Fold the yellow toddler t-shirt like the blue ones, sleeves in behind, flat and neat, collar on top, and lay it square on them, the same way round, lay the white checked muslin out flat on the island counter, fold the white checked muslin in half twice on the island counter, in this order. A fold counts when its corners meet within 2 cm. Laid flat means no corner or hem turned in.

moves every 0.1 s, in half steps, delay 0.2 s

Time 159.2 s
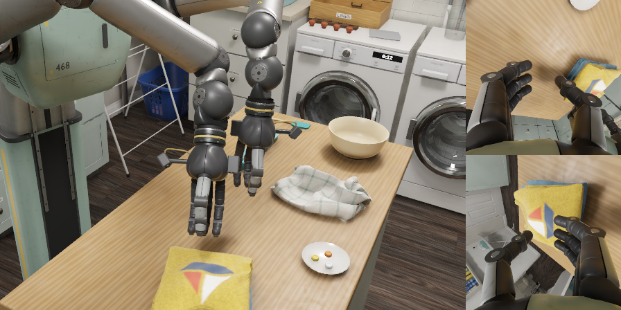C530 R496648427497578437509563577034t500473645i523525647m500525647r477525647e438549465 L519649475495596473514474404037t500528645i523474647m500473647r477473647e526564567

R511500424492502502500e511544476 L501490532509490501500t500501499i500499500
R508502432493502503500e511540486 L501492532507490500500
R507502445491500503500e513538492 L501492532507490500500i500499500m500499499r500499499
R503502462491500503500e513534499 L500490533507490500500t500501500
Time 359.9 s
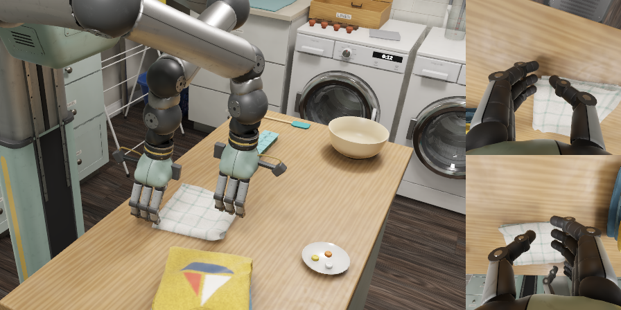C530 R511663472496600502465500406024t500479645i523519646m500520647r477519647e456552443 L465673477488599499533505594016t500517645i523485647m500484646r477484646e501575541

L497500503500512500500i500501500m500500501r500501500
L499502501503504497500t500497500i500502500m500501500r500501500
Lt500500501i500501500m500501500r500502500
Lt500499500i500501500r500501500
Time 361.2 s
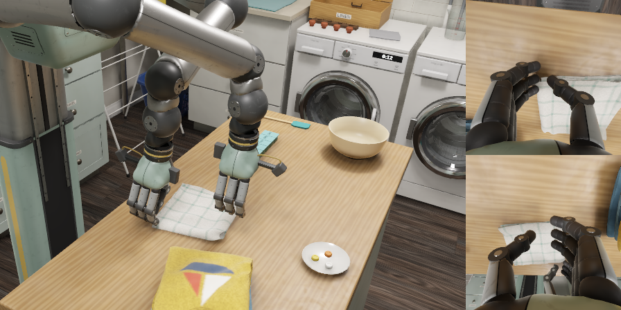C530 R511663471496600502465500406024t500479645i523519646m500520647r477519647e456552443 L465674477488599499544506590011t500515644i523487646m500486646r477486646e500575541

L499504501
L499506501
L500506503500500500500
L500506503
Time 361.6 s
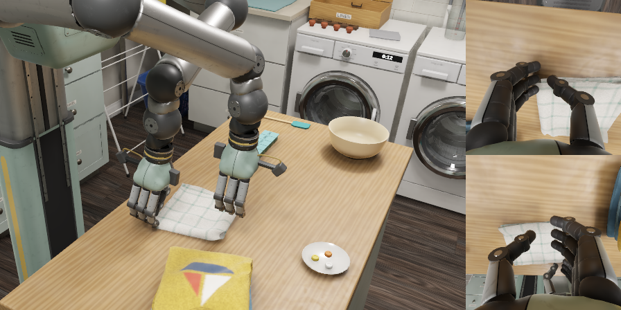C530 R511663471496600502465500406024t500479645i523519646m500520647r477519647e456552443 L465676477488599499544506590011t500515644i523487646m500486646r477486646e500576540

Lt500497499i500502500m500502500r500501500
Lt500493498i500504499m500504499r500503499
Lt500492497r500504499
Lt500493497i500504498m500504498
Lt500497499i500502499m500502499
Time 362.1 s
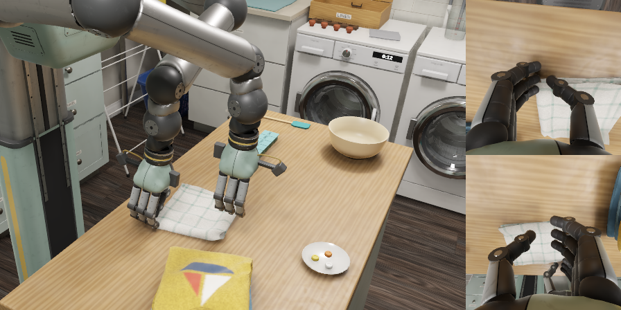C530 R511663472496600502465500406024t500479645i523519646m500520647r477519647e456552444 L465676477488599499544506590005t500511643i523489646m500489646r477488645e500576540

Lt500501500
Lt500503502i500499501m500499501r500499501
L498500504500498500500t500504502i500498501m500498501
L497500503500492500500t500504502i500498501r500498501
L497502503500488500500
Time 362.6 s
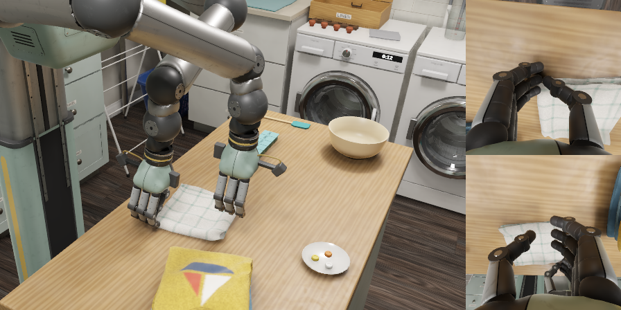C530 R511663472496600502465500406024t500479645i523519646m500520647r477519647e456552443 L465676477488599499544506590001t500509642i523491645m500490645r477490645e500576540

L497502503500486500500
L497500503501486501500t500502501
L496500501501486501500m500499501
L496502501500486500500
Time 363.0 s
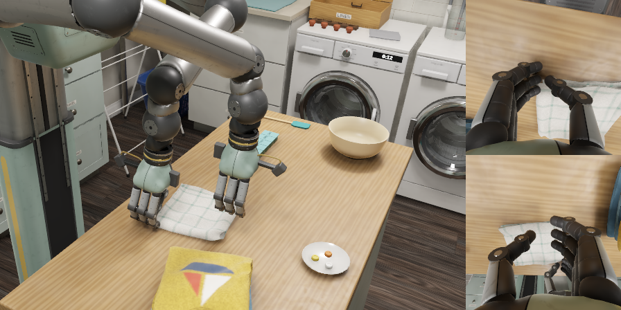C530 R511663472496600502465500406024t500479645i523519646m500520647r477519647e456552443 L465676477488599498536506593004t500511644i523489646m500489646r477489645e500577541

L496502501501486499500
L497500503501486499500i500499501
L497500503500486500500t500502501i500497501m500499500r500498502
L497502503500486500500r500498502
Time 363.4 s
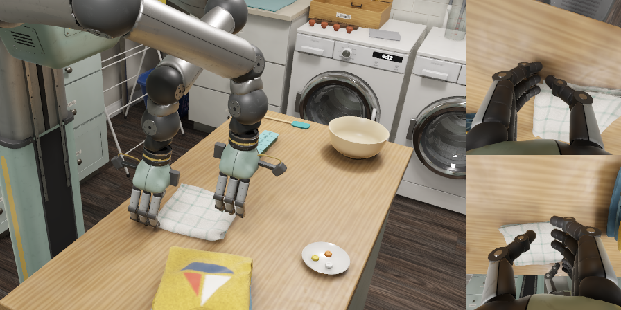C530 R511663472496600502465500406024t500479645i523519646m500520647r477519647e456552443 L464676476489599497526506596007t500512644i523489646m500488647r477489645e500578541

L496502501500486500500r500497502
L497502503500488500500
Lt500501500
Lr500497502
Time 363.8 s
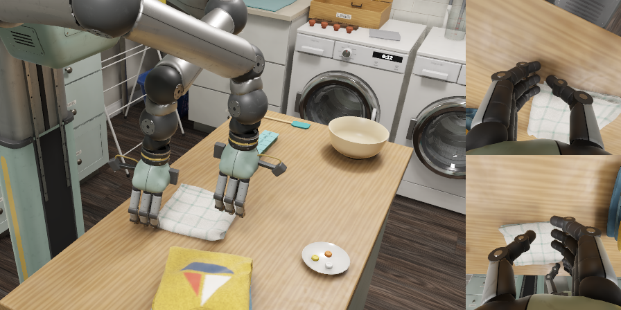C530 R511663472496600502465500406024t500479645i523519646m500520647r477519647e456552443 L464676476489599496516506599009t500514645i523487647m500487647r477489646e500580542

Lr500496502
hold
L497500503
L497494503
L497488503
L500488503
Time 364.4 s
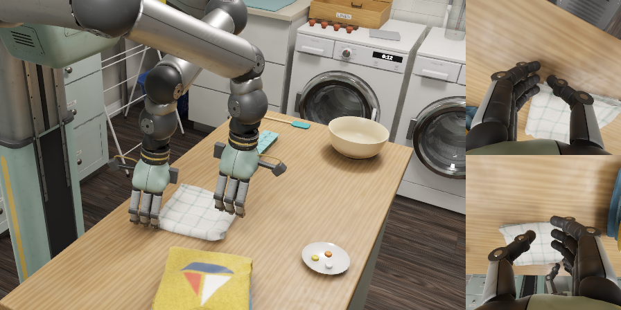C530 R511663472496600502465500406024t500479645i523519646m500520647r477519647e456552444 L464676476489599495514506599010t500514645i523487647m500487647r477487647e500579542

L500490503501504501500t500501500m500499500r500500499
L500492506500512503500r500501499e501490499
L503494506497518503500t500502500i500498500m500498500r500500499e506488503
L505496506497518503500
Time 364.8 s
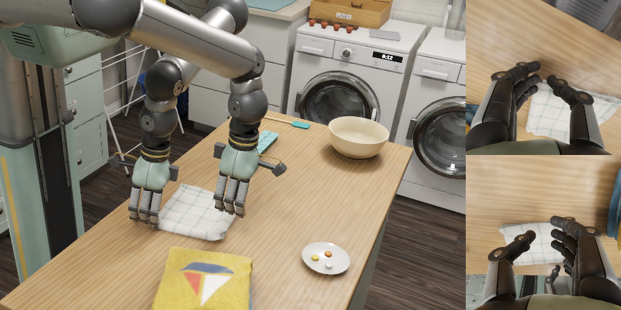C530 R511663472496600502465500406024t500479645i523519646m500520647r477519647e456552443 L464674476488599496517506598010t500515645i523487647m500487647r477485647e501578542

L507498507498520504500t500502500i500498500m500498500r500498500
L507498507498520504500r500499500
L504498507497520503500t500502500i500498500m500498500r500498500
L503498506497520503500t500502500
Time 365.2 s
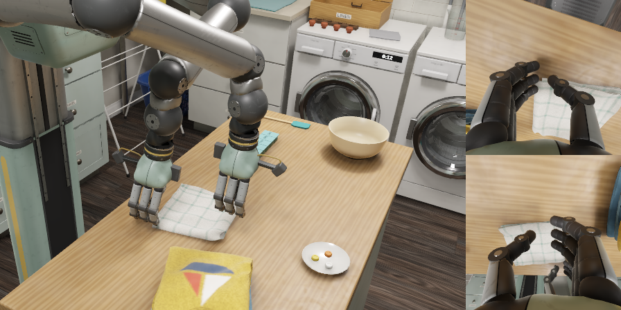C530 R511663471496600502465500406024t500479645i523519646m500520647r477519647e456552444 L465673477485599497531508595014t500517645i523485647m500485647r477484647e502576543

L501498504499518501500
L501500504
hold
L500502503
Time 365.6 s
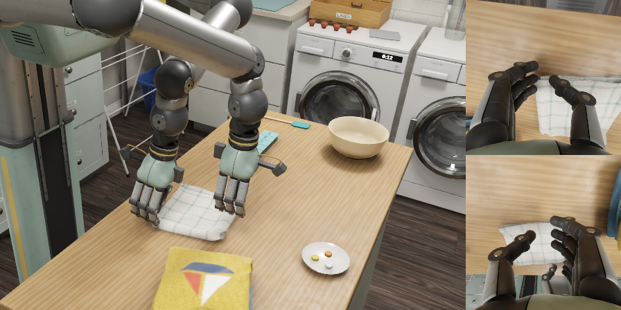C530 R511663472496600502465500406024t500479645i523519646m500520647r477519647e456552444 L466673477483599497543510590017t500518645i523483647m500483647r477483647e503575543

L499504501
L497508503499500501500
L498510504
L500510503
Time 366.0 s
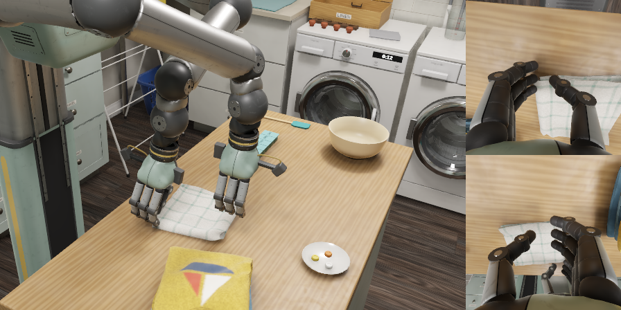C530 R511663472496600502465500406024t500479645i523519646m500520647r477519647e456552444 L466674477483599497543510590018t500519645i523483647m500483647r477483647e503576543

L500508503
L499508501
hold
L499506501
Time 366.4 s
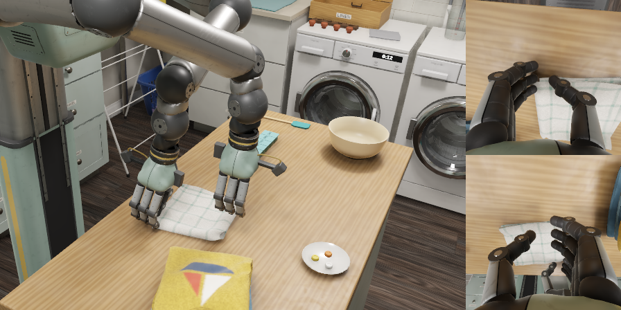C530 R511663472496600502465500406024t500479645i523519646m500520647r477519647e456552444 L466676478483599497543510590017t500517644i523483647m500483647r477483647e502577543

Lt500502501
R499498501 L499506501500500500500
hold
L499504501500500500500t500500501i500502500m500502500r500502500
L497504500t500498500i500503499m500502499r500502499
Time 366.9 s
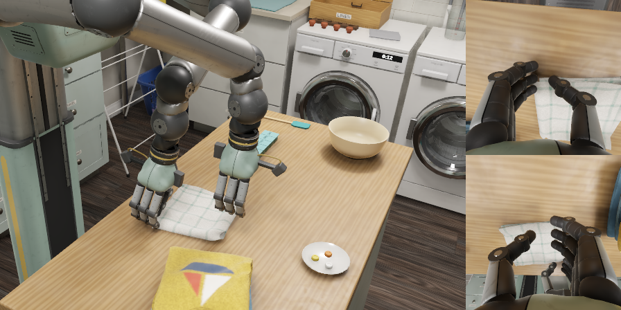C530 R511663472496600502465500406024t500479645i523519646m500520647r477519647e456552444 L466676478483599498543510590017t500518644i523483647m500483647r477483647e502577543

L496506498497500500500t500494499i500504499m500504499r500504499
L496506498496500501500t500492497i500505498m500505498r500505498
L496504498496500504500t500493498r500505499
L496502498i500504499m500503499
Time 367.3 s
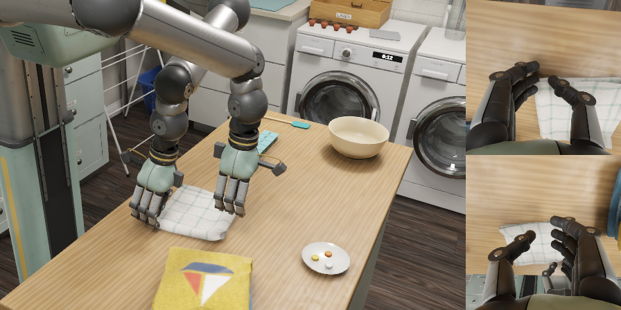C530 R511663472496600502465500406024t500479645i523519646m500520647r477519647e456552444 L466676477483599497543510590011t500514643i523486646m500486646r477485646e502577543

L497502500496500501500m500502500
Lt500497499m500502500r500503500
Li500502500m500502500
Lr500502500
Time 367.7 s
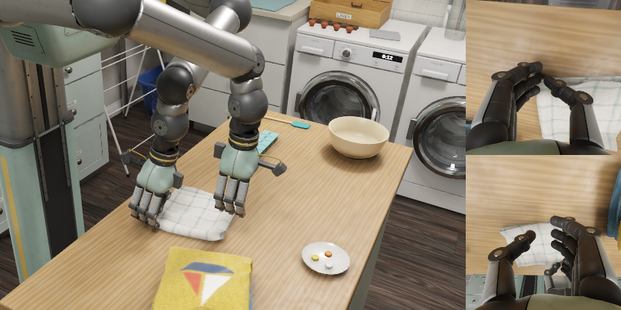C530 R511663471496600502465500406024t500479645i523519646m500520647r477519647e456552443 L465676476482598494543513589002t500509642i523490645m500490645r477489645e503578544

Lt500498500m500502500r500502500
Li500501500r500502500
Lt500498500i500501500r500502500
L500502506497498503500i500502500m500502500r500503500
L500504506490498507500t500498500
L500504506485498508500t500499500i500501500r500502500
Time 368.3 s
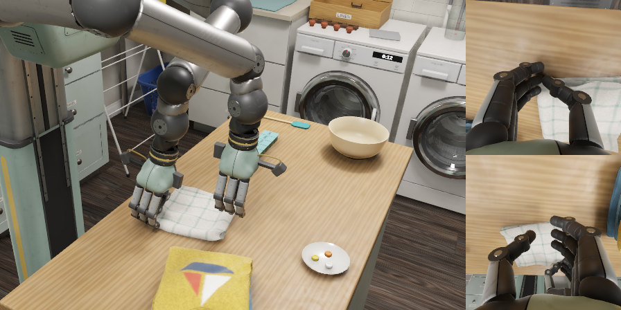C530 R511663471496600502465500406024t500479645i523519646m500520647r477519647e456552443 L465676476482598494543514589000t500507642i523492645m500491645r477491645e504578545

L501506507484496509500t500500501
L500506506488492505500t500502501i500499501m500501500r500500501
L498504504496488501500t500503502i500498501r500499501e508506515
L496504501499484501500t500504502m500501500
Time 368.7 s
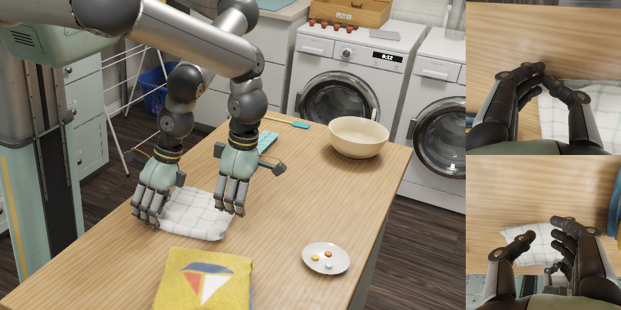C530 R511663472496600502465500406024t500479645i523519646m500520647r477519647e456552444 L465676476476596483540526588000t500506642i523494645m500491646r477492645e509581553

L494504500501484501500
L493504501501484501500t500504502m500500501
L493506501500484500500t500504502
L494506503500484500500r500499501
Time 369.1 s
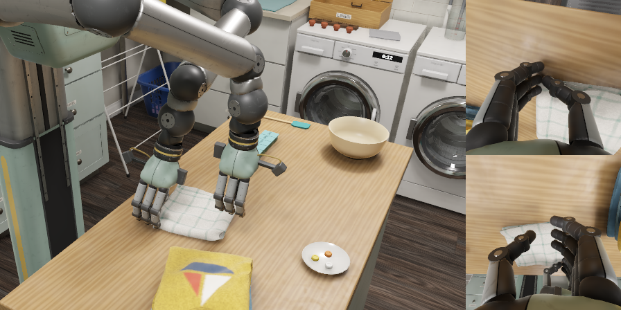C530 R511663472496600502465500406024t500479645i523519646m500520647r477519647e456552444 L465676476478595479530527592000t500507642i523492646m500491646r477491646e509582554

L494506500500484500500
L494506500500482500500t500505502m500500499
L494506500500484500500
L494506500500484500500
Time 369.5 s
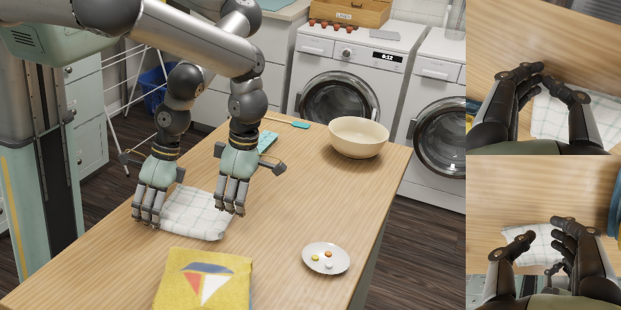C530 R511663472496600502465500406024t500479645i523519646m500520647r477519647e456552444 L464676475481595476518527595000t500507642i523492646m500491647r477491646e509584555

L494506500500484500500
L494506500501488501500
hold
hold
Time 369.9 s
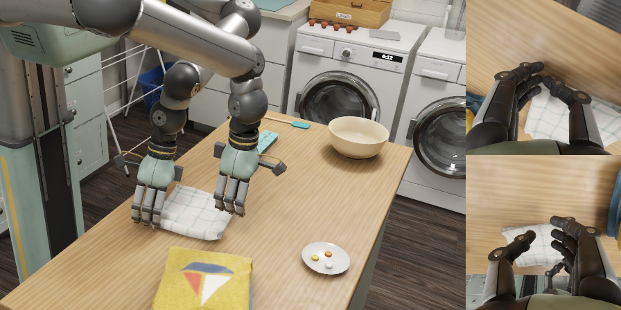C530 R511663472496600502465500406024t500479645i523519646m500520647r477519647e456552444 L464676475484595474507527596000t500508642i523492646m500491646r477491646e509585555

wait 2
L497498503
L497492503t500504502i500498500m500499500r500499500
L499486501t500505502i500496501m500497500r500497500
L499482501i500496501
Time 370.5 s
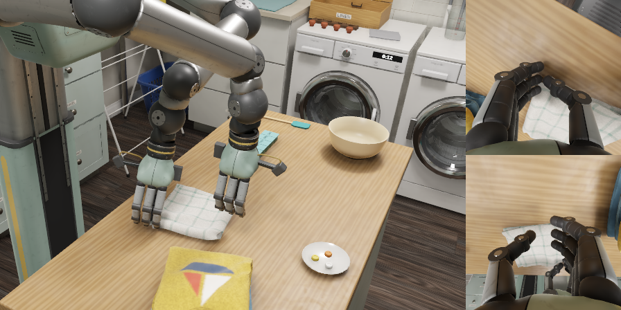C530 R511663472496600502465500406024t500479645i523519646m500520647r477519647e456552444 L464676475484595475506526596001t500510643i523492646m500491646r477490646e509585555

L497484503t500505501i500495501m500495501r500495501
L498490504t500503500i500497500m500498500r500498500
L500492503501504499500t500505500i500495500m500495500r500495500
L500492503506508497500t500502500i500499500m500499500r500499500e494480481
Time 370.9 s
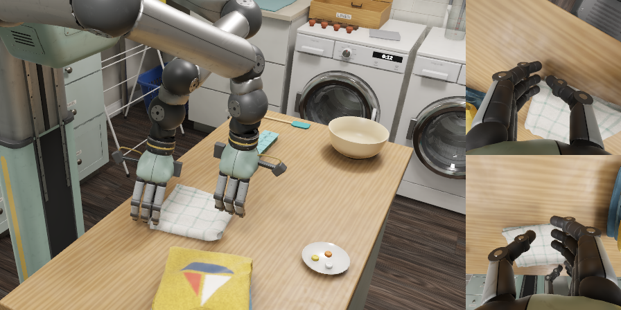C530 R511663472496600502465500406024t500479645i523519646m500520647r477519647e456552443 L463673475484595475506526596010t500514645i523487647m500487647r477487647e510584555

L501494504507508496500t500504500i500496500m500496500r500496500
L503496506506508497500t500502500i500498500m500498500r500498500
L501496510506510497500t500505500i500495500m500495500r500495500
L502494511506510497500t500502500i500498500m500498500r500498500
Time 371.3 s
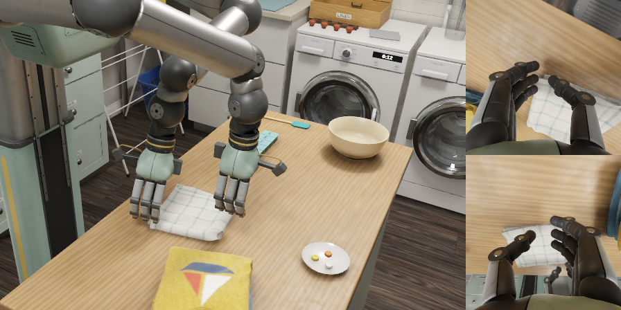C530 R511663471496600502465500406024t500479645i523519646m500520647r477519647e456552443 L464672476485597479511522597016t500518645i523484647m500484646r477484647e509580552

L504494513507510496500t500505500i500496500m500496500r500496500
L505496514507510496500t500502500i500498500m500498500r500498500
L505496514507510499500t500505500i500495500m500495500r500495500
L506496516507508499500t500502500i500498500m500498500r500498500
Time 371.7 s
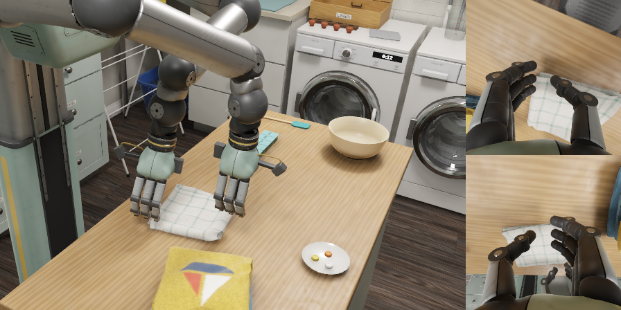C530 R511663472496600502465500406024t500479645i523519646m500520647r477519647e456552443 L465671478485598485519517597024t500522645i523480647m500480646r477480647e508578550

L506496516507508496500t500505500i500496500m500496500r500496500
L505496517507510496500t500502500i500499500m500498500r500499500
L505496517506510497500t500505500i500496500m500495500r500496500
L505496517506508497500t500502500i500498500m500498500r500498500
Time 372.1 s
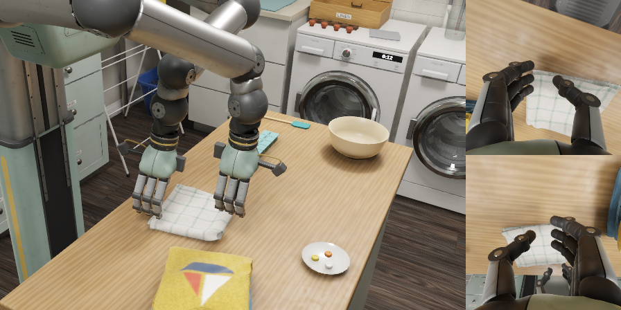C530 R511663472496600502465500406024t500479645i523519646m500520647r477519647e456552443 L466671481486599492526512596032t500526645i523476647m500476646r477476647e507576549

L506496516506508497500t500504500i500495500m500496500r500495500
L505496514506510497500t500501500i500498500m500499500r500498500
L505498514507510496500t500504500i500496500m500496500r500496500e493482490
L504498516507510496500t500502500i500499500m500499500r500499500e492480485
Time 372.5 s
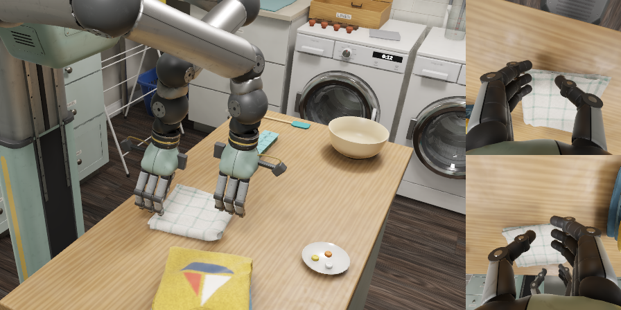C530 R511663472496600502465500406024t500479645i523519646m500520647r477519647e456552443 L468670484488599497533507594039t500529645i523472647m500472647r477472647e507574548

L505496514507510496500t500505500i500496500m500496500r500496500e492482488
L502496511507508499500t500502500i500499500m500499500r500499500e492488488
L504498510506508497500t500504500i500496500m500496500r500496500e491486484
L502498509506510497500t500501500i500499500m500498500r500499500e489486485
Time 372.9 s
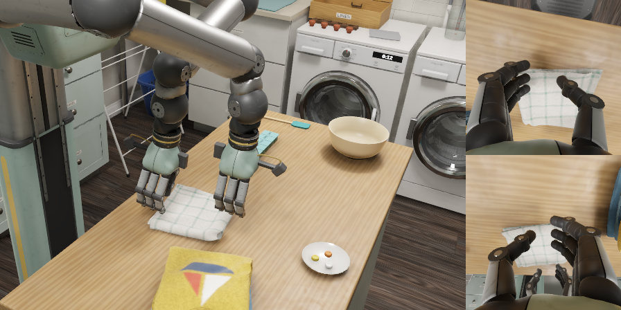C530 R511663471496600502465500406024t500479645i523519646m500520647r477519647e456552443 L469670487490599503540501592045t500532645i523469647m500470647r477469647e505570546

L501498507506510497500t500504500i500495500m500495500r500495500e488488481
L500500506506508497500t500507500i500493500m500493500r500493500
Lt500510500i500490500m500490500r500490500
L498500504500502500500t500512500i500489500m500489500r500489500
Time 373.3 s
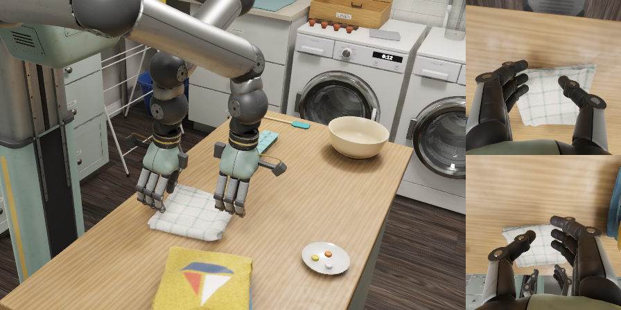C530 R511663472496600502465500406024t500479645i523519646m500520647r477519647e456552443 L470670488493599508546496588051t500535645i523466647m500466647r477466647e503567542

L498504504t500511500i500490500m500490500r500490500
L498506504499500501500
L500506503497500503500m500497500
L500504503
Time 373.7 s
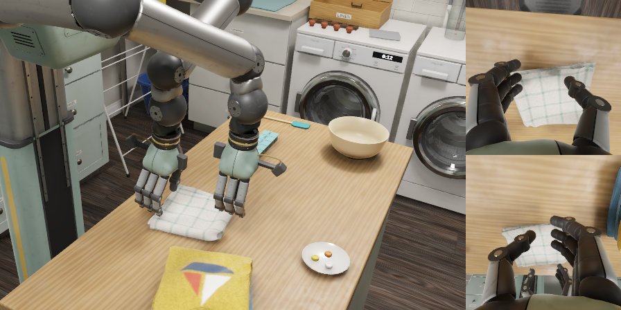C530 R511663472496600502465500406024t500479645i523519646m500520647r477519647e456552443 L470671488493599509548496588075t500547645i523454647m500454647r477454647e503568543

L499502501497500500500
hold
hold
hold
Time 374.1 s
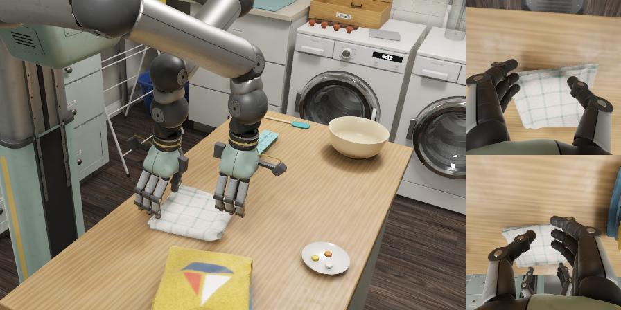C530 R511663472496600502465500406024t500479645i523519646m500520647r477519647e456552443 L470672488492599507548498588079t500549645i523452647m500452647r477452647e504569543

L495500507500506500500t500499500i500501500m500501500r500501500
L494502511500512500500
L491504511499512501500t500496500
L492504510499514501500t500493500i500502500m500503500r500502500
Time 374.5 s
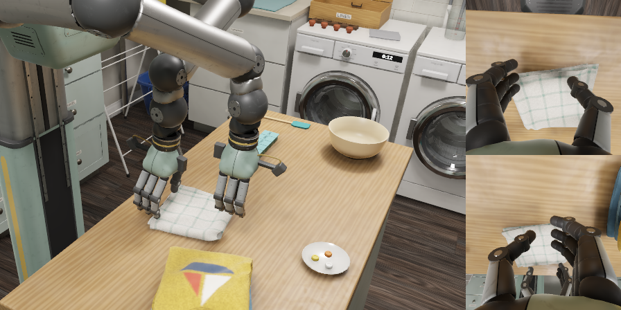C530 R511663472496600502465500406024t500479645i523519646m500520647r477519647e456552443 L469672489492599508552498586079t500549645i523453647m500453647r477453647e504568543

L492504510499514501500t500501500i500499500m500500499r500499500
L494504508499514501500t500498500i500502500m500502500r500502500
L497504506499514501500t500502500i500501500r500501500
L496504504500512500500t500499500
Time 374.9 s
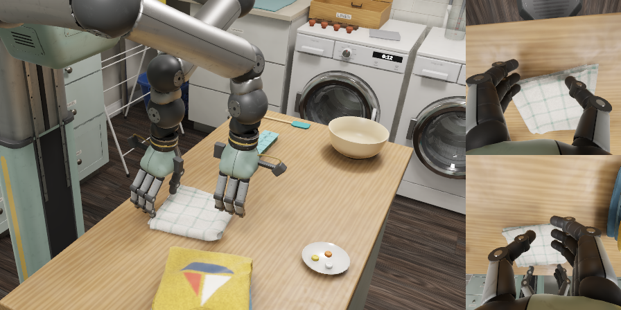C530 R511663472496600502465500406024t500479645i523519646m500520647r477519647e456552443 L468673491492599507560499580074t500546645i523453647m500454646r477453647e504569544

L497504503500506500500t500495500i500503500m500504500r500503500
L499504501t500499500i500500499m500501500r500500499
L500504503t500501500i500501500r500501500
L500506503499498499500m500499500
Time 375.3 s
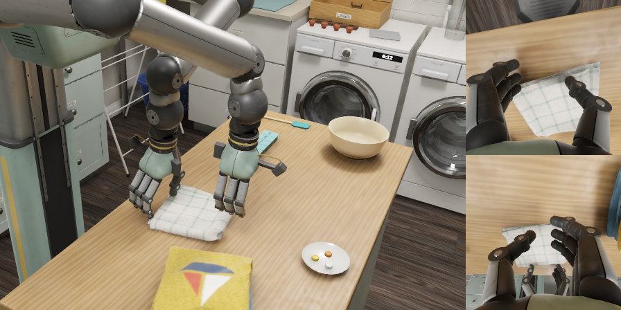C530 R511663472496600502465500406024t500479645i523519646m500520647r477519647e456552443 L468675491492599508565499576069t500544645i523455647m500457647r477455647e503569543

L500506503
L500506503500498500500m500499500
hold
hold
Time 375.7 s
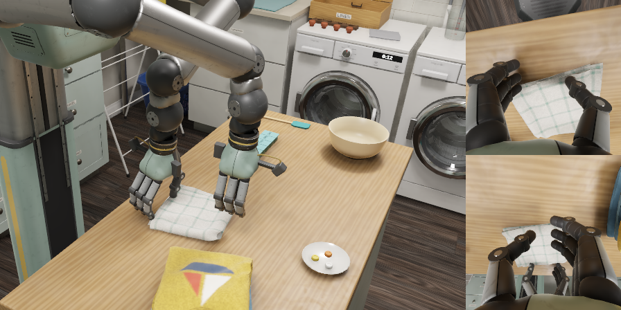C530 R511663472496600502465500406024t500479645i523519646m500520647r477519647e456552443 L468676491492599507564500577072t500546645i523455647m500456647r477455646e504570544

L501504504501498499500t500502500i500499500m500498500r500499500
L503504506501496499500r500498500
L501504507t500505500i500497500m500496500r500496501
L501504507503496500500t500505500i500497500r500496501
